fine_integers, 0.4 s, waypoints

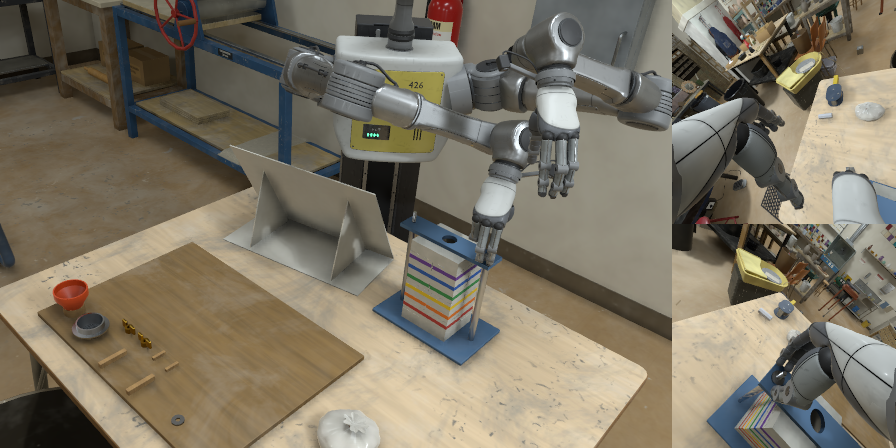R 554 163 247, 0 0 -100, 87 -50 0, 31, tips 15 26 134, 26 74 135, 7 73 135, -11 45 63. L 621 195 463, 0 0 -100, -100 0 0, 104, tips 9 10 133, 25 -112 135, 6 -113 135, -11 -113 131. Base. Camera 1613 -204 953, -85 4 -52, 2 100 6
55419,16334,24684,27146,15760,-19,3110,1457,2612,13385,2562,7393,13544,712,7291,13531,-1071,4475,6326,62093,19492,46302,22197,-22204,-19,10370,876,998,13307,2488,-11245,13485,650,-11258,13531,-1132,-11327,13127,0,0,0

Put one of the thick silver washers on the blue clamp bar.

55447,16399,25080,27144,15756,-26,3278,1461,2635,13387,2562,7590,13539,711,7504,13533,-1072,4355,7047,62089,19495,46301,22195,-22202,-11,10370,876,998,13307,2488,-11245,13485,650,-11258,13531,-1132,-11327,13127,2,-3,-5
